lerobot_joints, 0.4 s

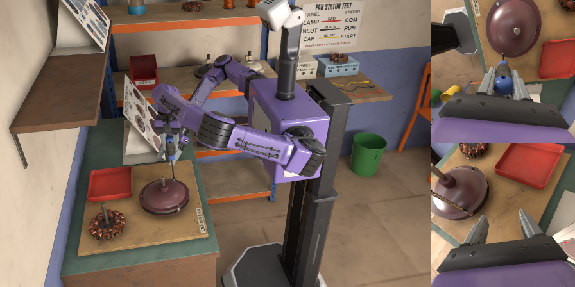R joints 93 82 64 133 41 37 23, 466 -204 88, 57 42 -71, 59 -81 0, 66. L joints 114 1 77 81 87 98 118, 446 -97 221, 0 -1 -100, 95 -30 0, 33. Torso joints 735. Base. Camera 510 1072 988, -17 -82 -55, -98 21 -1
{"right_j1.pos": 92.7, "right_j2.pos": 82.0, "right_j3.pos": 64.2, "right_j4.pos": 133.4, "right_j5.pos": 41.1, "right_j6.pos": 37.1, "right_j7.pos": 23.0, "right_grip.pos": 71, "left_j1.pos": 114.1, "left_j2.pos": 0.8, "left_j3.pos": 76.6, "left_j4.pos": 81.0, "left_j5.pos": 86.7, "left_j6.pos": 97.5, "left_j7.pos": 118.1, "left_grip.pos": 36, "t1.pos": 735.3, "forward.pos": 0.0, "left.pos": 0.0, "turn_left.pos": 0.0}

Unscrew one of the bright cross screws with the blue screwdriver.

{"right_j1.pos": 92.7, "right_j2.pos": 82.1, "right_j3.pos": 64.2, "right_j4.pos": 133.4, "right_j5.pos": 41.1, "right_j6.pos": 37.1, "right_j7.pos": 23.0, "right_grip.pos": 71, "left_j1.pos": 114.7, "left_j2.pos": 0.8, "left_j3.pos": 76.9, "left_j4.pos": 80.8, "left_j5.pos": 86.8, "left_j6.pos": 98.4, "left_j7.pos": 116.4, "left_grip.pos": 0, "t1.pos": 735.2, "forward.pos": 0.0, "left.pos": 0.0, "turn_left.pos": 0.0}
